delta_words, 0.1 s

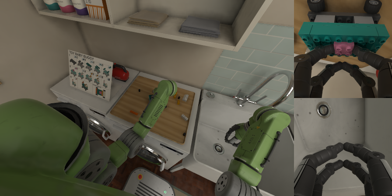R 480 619 203, 0 100 0, -50 0 -87, 0, tips 18 -5 146, 18 8 146, -18 7 145, -18 -7 146. L 86 586 511, -7 83 56, -99 0 -11, 25, tips 18 21 145, 18 -20 146, -18 -6 146, -18 4 146. Base. Camera 684, 1 77 63, 100 -1 0

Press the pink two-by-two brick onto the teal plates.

R right 0t500502499i500496498m500497500r500504499 L down 3 tipaway 0 close 15t500472487i500540477m500539470r500462470 B500500500
